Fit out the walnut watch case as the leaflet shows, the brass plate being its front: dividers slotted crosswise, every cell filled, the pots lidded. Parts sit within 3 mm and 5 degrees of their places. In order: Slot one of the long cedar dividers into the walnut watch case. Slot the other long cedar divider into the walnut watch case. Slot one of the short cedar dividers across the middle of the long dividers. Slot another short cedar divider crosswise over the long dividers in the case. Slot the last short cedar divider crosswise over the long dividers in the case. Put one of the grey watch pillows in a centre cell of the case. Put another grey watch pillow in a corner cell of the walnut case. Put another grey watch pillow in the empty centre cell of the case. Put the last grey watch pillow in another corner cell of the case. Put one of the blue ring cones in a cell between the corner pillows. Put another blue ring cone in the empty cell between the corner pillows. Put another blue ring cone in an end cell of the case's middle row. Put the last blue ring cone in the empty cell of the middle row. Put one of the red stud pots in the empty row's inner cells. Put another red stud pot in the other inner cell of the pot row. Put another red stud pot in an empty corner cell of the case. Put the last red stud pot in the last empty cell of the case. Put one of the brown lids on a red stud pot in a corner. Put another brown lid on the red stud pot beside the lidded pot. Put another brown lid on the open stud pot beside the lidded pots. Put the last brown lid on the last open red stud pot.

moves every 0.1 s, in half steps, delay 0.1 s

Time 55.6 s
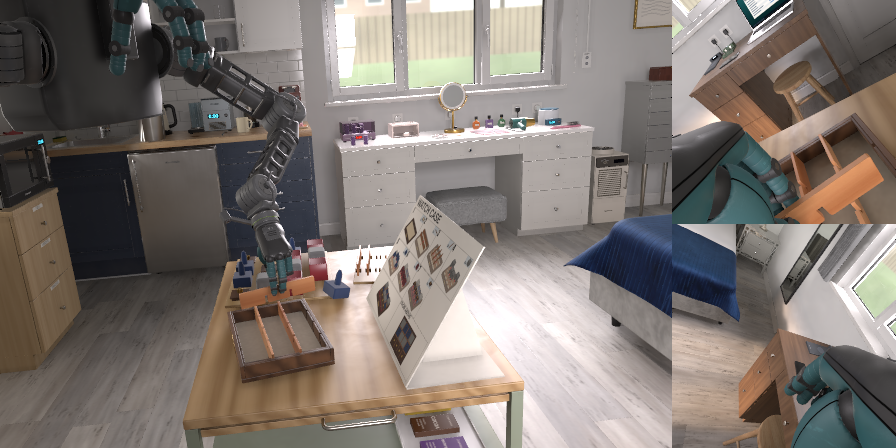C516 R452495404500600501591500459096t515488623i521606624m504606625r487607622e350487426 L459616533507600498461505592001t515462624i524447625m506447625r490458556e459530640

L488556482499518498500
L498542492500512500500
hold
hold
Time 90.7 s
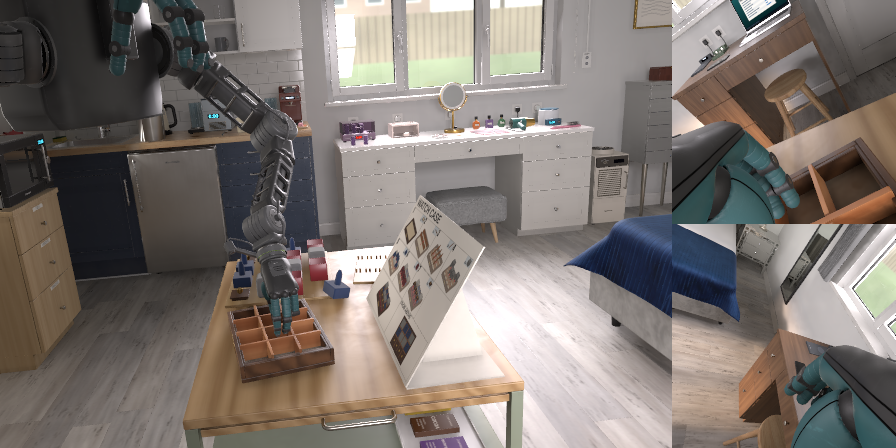C516 R452495404500600501591500459096t515488623i521606624m504606625r487607622e350487426 L462628513500600493459506591013t515467624i523439626m507439625r490460566e454540619

L494446522500484500500t500518500i500483499m500482500e508492539
L489442556500476500500t500524500i500477500m500477500e501492570
L484460588500472500500m500481500e490498590
L478480610501472502500i500490500
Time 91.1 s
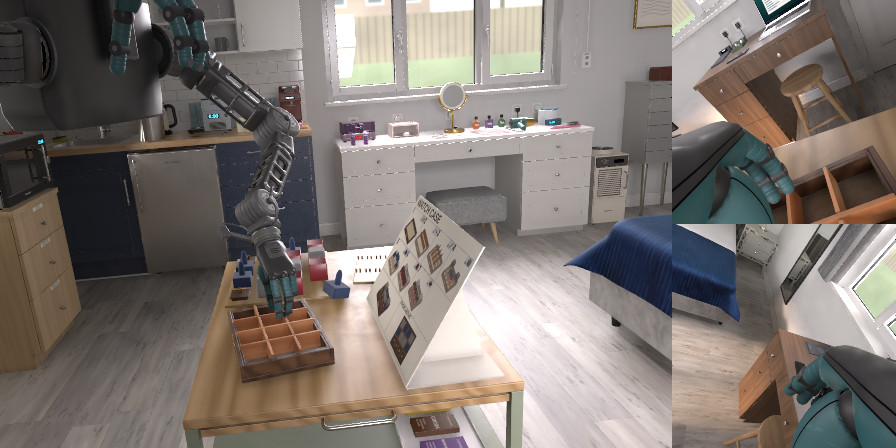C516 R452495404500600501591500459096t515488623i521606624m504606625r487607622e350487426 L461619520501600493449507586050t515485625i523420626m507420625r490460566e455539626

L476492615501474502500
L479498616501474502500
L478500619500474500500
L478502619500474500500e464476593
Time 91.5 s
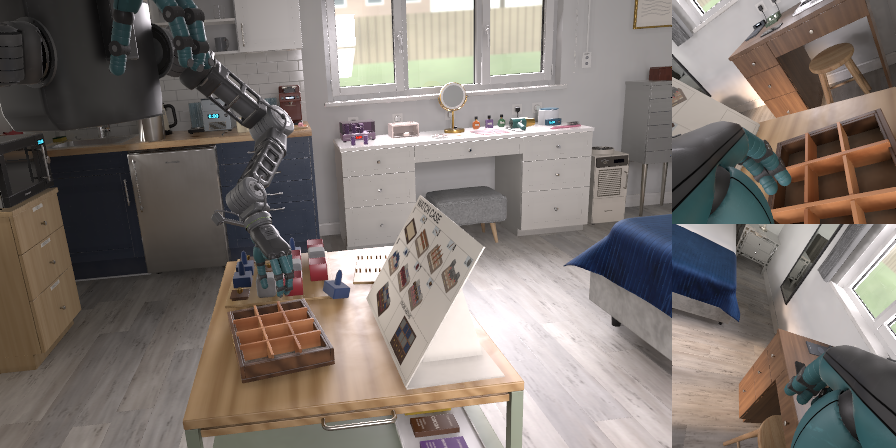C516 R452495404500600501591500459096t515488623i521606624m504606625r487607622e350487426 L457616544502600494434506575063t515492624i523414625m507414625r490460566e449538647

L477502617501474502500e467468586
L481500615501474502500e467464582
L479500616501474502500e463460579
L478500619502474499500e466454575
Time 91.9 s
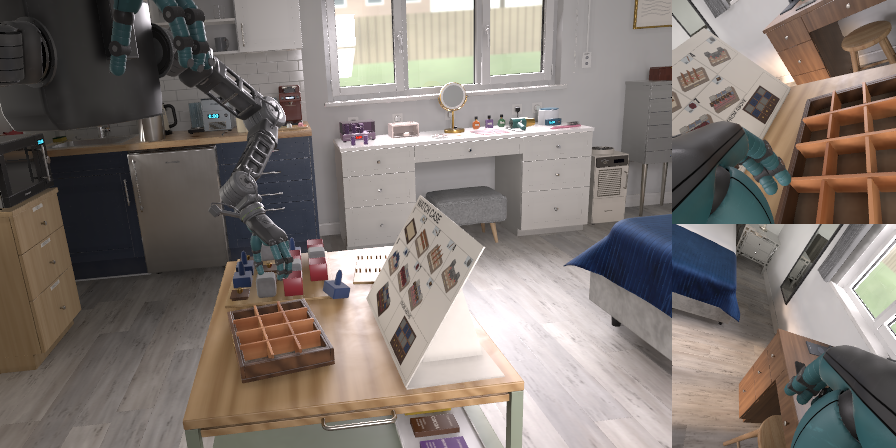C516 R452495404500600501591500459096t515488623i521606624m504606625r487607622e349487426 L453616568503600494421506562063t515492624i523414625m507414625r490460566e442533665

L477502617502474499500
L477502617501474502500
L480500618501474502500
L480500618501474502500
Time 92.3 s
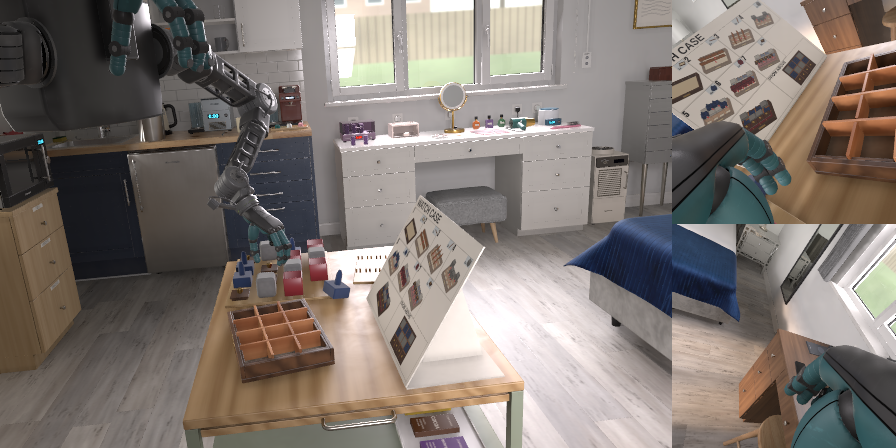C516 R452495404500600501591500459096t515488623i521606624m504606625r487607622e350487426 L448616592504600496412506547063t515492624i523414625m507414625r490460566e435523680

L479502616500474500500
L479502616500474500500
L478502619503474501500
L478500619503474501500
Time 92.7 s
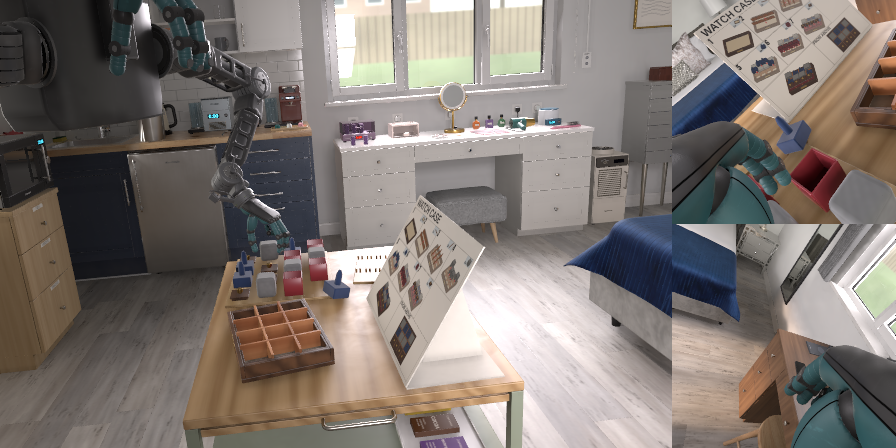C516 R452495404500600501591500459096t515488623i521606624m504606625r487607622e350487426 L444616615505600496405506530063t515492624i523414625m507414625r490460566e431510689

L477500617503474501500
L478502619501474502500
L478502619500474500500
L478500619502474499500
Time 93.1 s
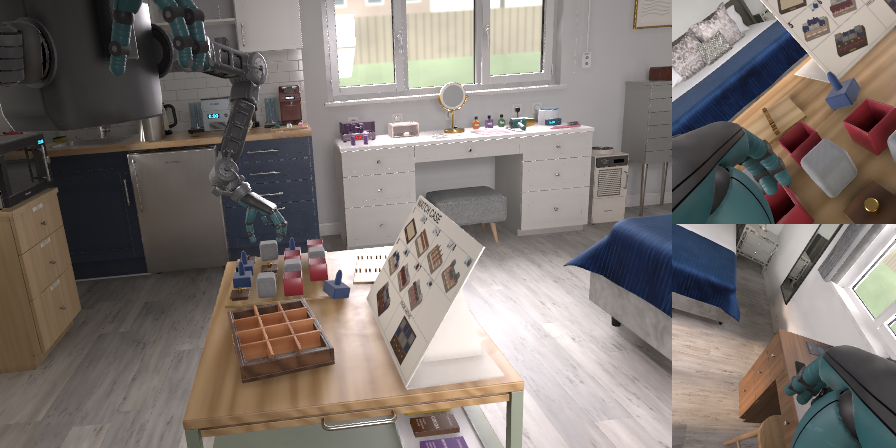C516 R452495404500600501591500459096t515488623i521606624m504606625r487607622e350487426 L440616639505600498401506513063t515492624i523414625m507414625r490460566e429498694

L477500617503474501500
L479500616503474501500
L480504611501476502500
L485516581500480500500
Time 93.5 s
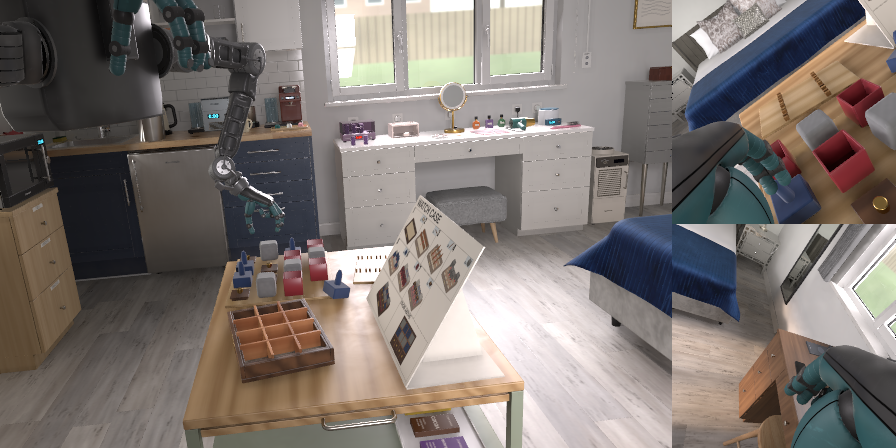C516 R452495404500600501591500459096t515488623i521606624m504606625r487607622e350487426 L436615663506600500400506495063t515492624i523414625m507414625r490460566e428489695

L489526547500484500500
L493522517502490499500
hold
hold
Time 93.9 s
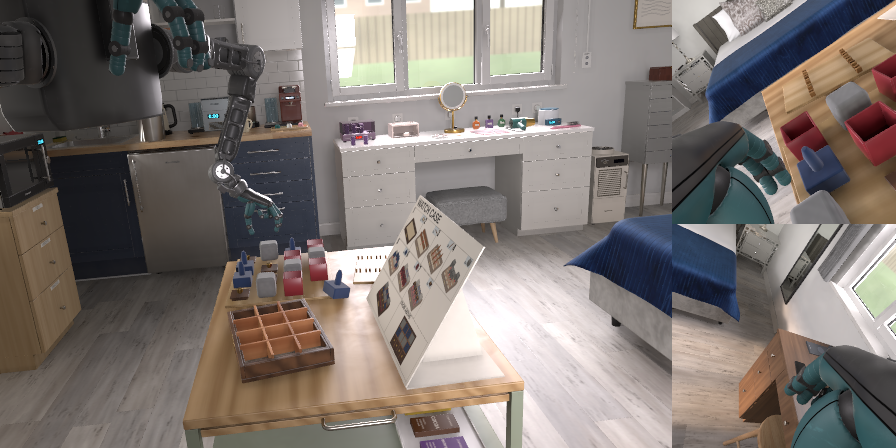C516 R452495404500600501591500459096t515488623i521606624m504606625r487607622e350487426 L434619672506600500401506486063t515492624i523414625m507414625r490460566e428491695

hold
L508516489
L514532483
L513540482
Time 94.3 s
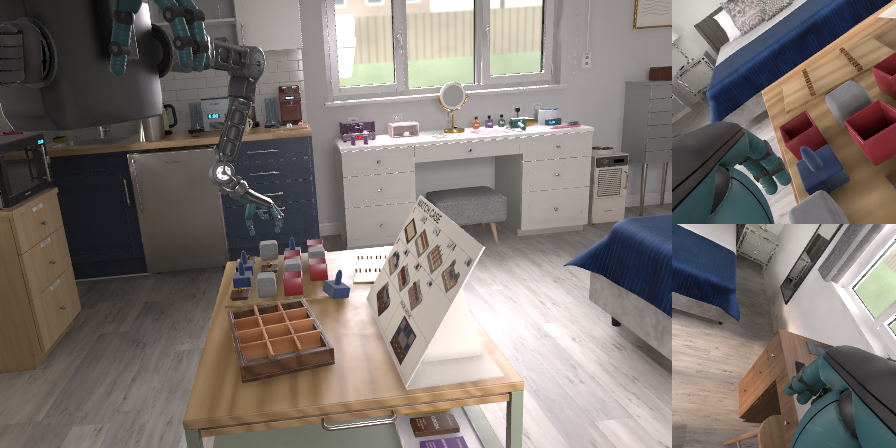C516 R452495404500600501591500459096t515488623i521606624m504606625r487607622e350487426 L435621671507600501401507486063t515492624i523414625m507414625r490460566e428492695

L507536492501500502500
L503534496
L502532499
L499520498
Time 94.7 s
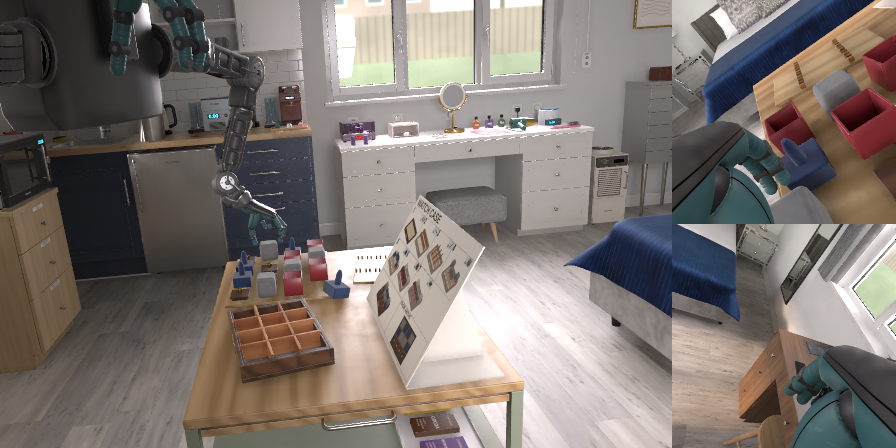C516 R452495404500600501591500459096t515488623i521606624m504606625r487607622e350487426 L437628669506600501401506486063t515492624i523414625m507414625r490460566e427499694

L500508500
hold
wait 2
Lt500494500i500505500m500505500
hold
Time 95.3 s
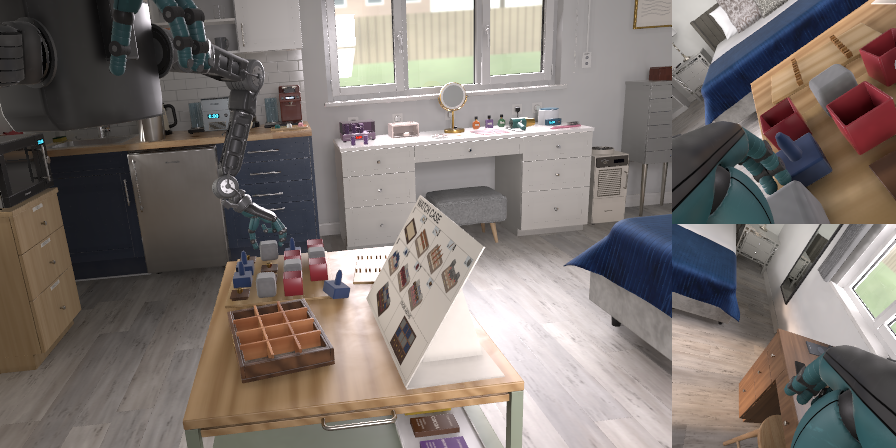C516 R452495404500600501591500459096t515488623i521606624m504606625r487607622e350487426 L437630669506600501401506486063t515492624i523414625m507414625r490460566e426502694

Lt500494500i500505500
Lt500495500i500505500m500505500
Lt500501500i501500500
Lt500497500i500501500m500501500
Lt501492500i500503500m500502500r500500498
Lt501486499i499505500m500503500r500500497
L500486500t501488499m500504499
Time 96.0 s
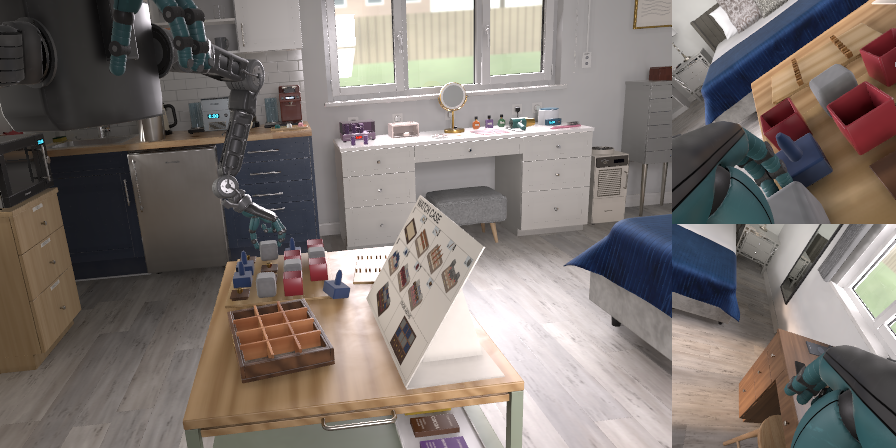C516 R452495404500600501591500459096t515488623i521606624m504606625r487607622e350487426 L437630669506600501401506486053t515488624i524419625m507419625r490460566e426501694

L500460500t501488499i500507500m499506499r500500497
L501428502500502500500i500508499m499507498r500500497
L502402499500508500500
L504402478500516500500t500488498m500506499r500500497
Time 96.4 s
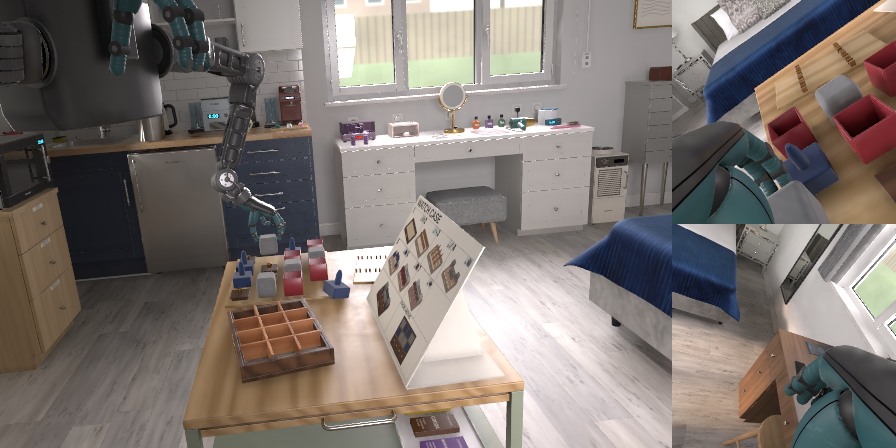C516 R452495404500600501591500459096t515488623i521606624m504606625r487607622e350487426 L437623669506600501401506486051t515486625i524420626m506419625r490459562e427495695

L510424440498526501500
L515456406497530499500
L519480388497530499500i499506499r500499497
L517496381499530498500
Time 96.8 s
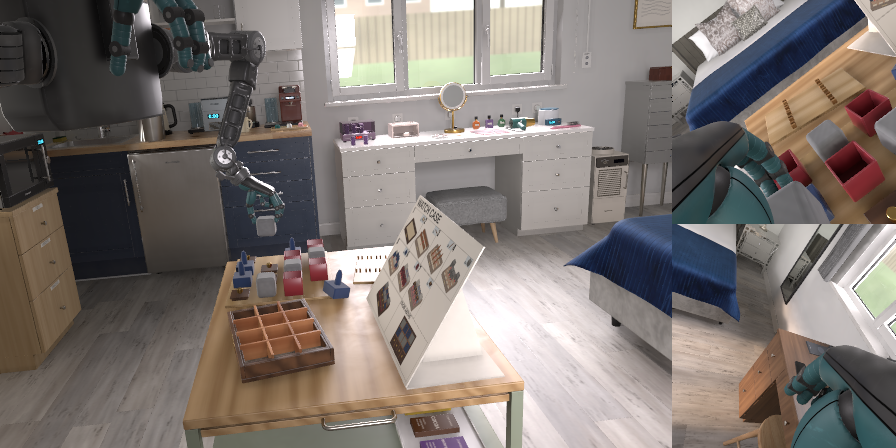C516 R452495404500600501591500459096t515488623i521606624m504606625r487607622e350487426 L438607659506600500400506502051t515487624i524420625m506420625r490459559e429481695

L521500379500530500500
L519500380500530500500i500506500r500499499
L520498382497528499500
L518500383497528499500
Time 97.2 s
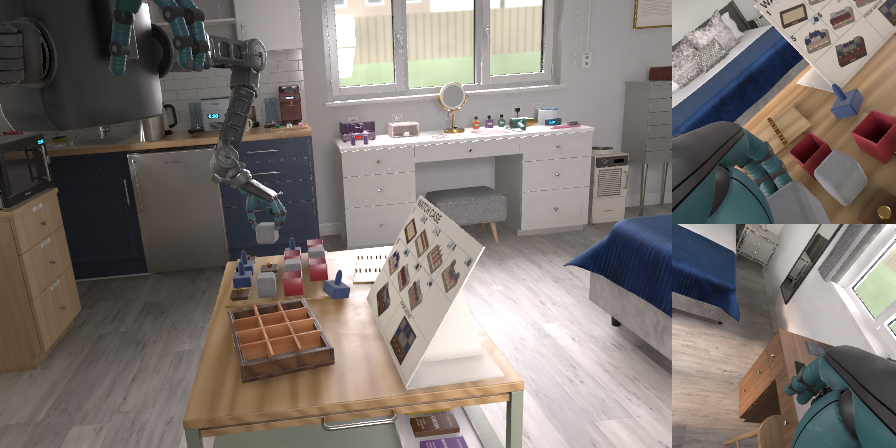C516 R452495404500600501591500459096t515488623i521606624m504606625r487607622e350487426 L442607635505600499403505522051t515486624i523420625m506420625r490458556e430489695

L519500380499528498500e511568483
L519500380500530500500
L521498379500530500500
L518500383500528500500
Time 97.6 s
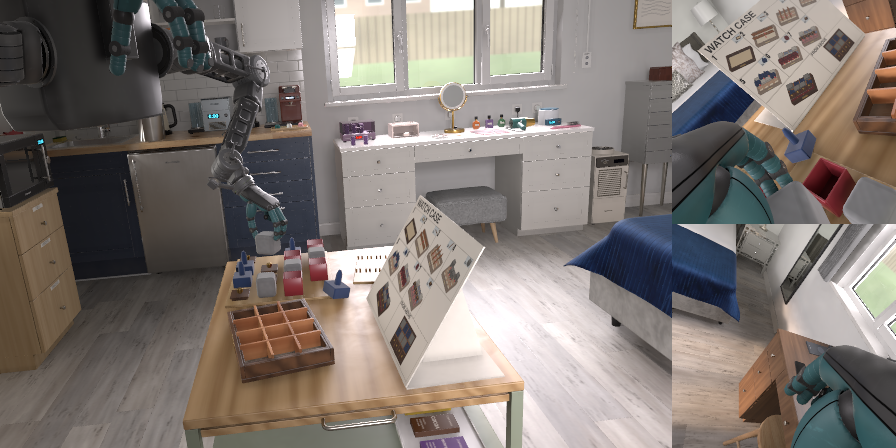C516 R452495404500600501591500459096t515488623i521606624m504606625r487607622e350487426 L446607611505600498409506540051t515486624i524420626m506420625r490458556e431503691

L518498383499528498500
L518498383499530498500
L520498382499530498500
L519500380500528500500
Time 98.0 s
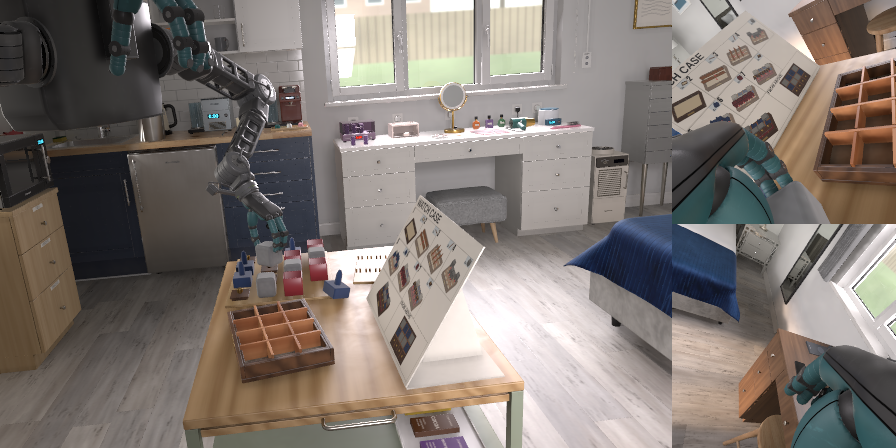C516 R452495404500600501591500459096t515488623i521606624m504606625r487607622e349487426 L449607587505600497418505557051t515486624i524420626m506420625r490458556e435518683

L517500381500528500500e541558425
L518500383500528500500e545548419
L519498385499528498500e545540414
L518498383499528498500
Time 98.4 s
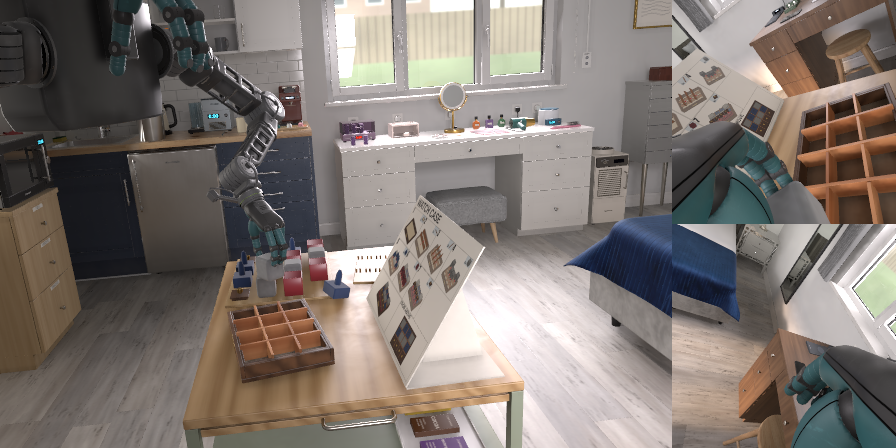C516 R452495404500600501591500459096t515488623i521606624m504606625r487607622e350487426 L453608563504600497431505572051t515486624i524420626m506420625r490458556e443530668

L518500383500530500500
L518502383500530500500
L520504382500528500500
L516516396499528498500e533504405
